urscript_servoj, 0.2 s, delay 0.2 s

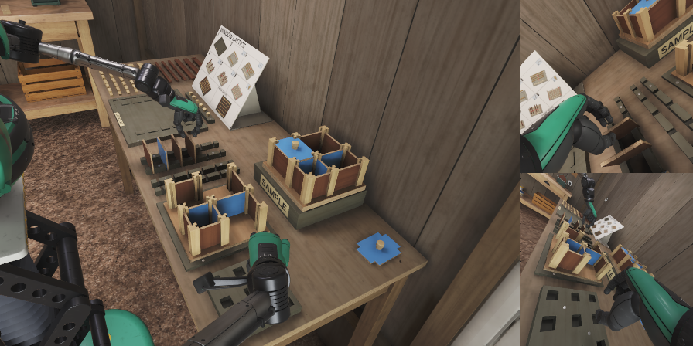R joints 30 75 -54 99 134 -35 -81, 442 -254 112, 18 30 -94, 46 82 35, 19, tips 15 23 125, 15 71 125, 6 43 74, -10 41 66, -21 39 59. L joints 40 68 -58 105 42 -49 45, 497 306 98, 0 0 -100, -100 2 0, 18, tips 15 -30 124, 23 -63 126, 6 -63 125, -10 -40 66, -21 -39 60. Torso joints 362. Base. Camera 190 -638 703, 42 67 -61, 87 -48 6
servoj([0.5293, 1.3014, -0.9437, 1.7288, 2.3419, -0.6041, -1.4052]) # right
rq_move(204) # right
set_thumb([0.015, 0.023, 0.125]) # right
set_index([0.015, 0.071, 0.125]) # right
set_middle([0.006, 0.043, 0.074]) # right
set_ring([-0.010, 0.041, 0.066]) # right
set_little([-0.021, 0.039, 0.059]) # right
servoj([0.6943, 1.1782, -1.0130, 1.8339, 0.7401, -0.8572, 0.7887]) # left
rq_move(207) # left
set_thumb([0.015, -0.030, 0.124]) # left
set_index([0.023, -0.063, 0.126]) # left
set_middle([0.006, -0.063, 0.125]) # left
set_ring([-0.010, -0.040, 0.066]) # left
set_little([-0.021, -0.039, 0.060]) # left
set_torso([0.362])
set_base([0.000, 0.000, 0.0000])

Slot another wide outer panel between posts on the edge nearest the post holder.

set_middle([0.006, 0.044, 0.075]) # right
set_little([-0.022, 0.040, 0.059]) # right
servoj([0.6685, 1.1495, -1.0232, 1.7901, 0.7003, -0.8245, 0.8044]) # left
set_little([-0.022, -0.040, 0.059]) # left
set_base([0.000, 0.000, -0.0001])
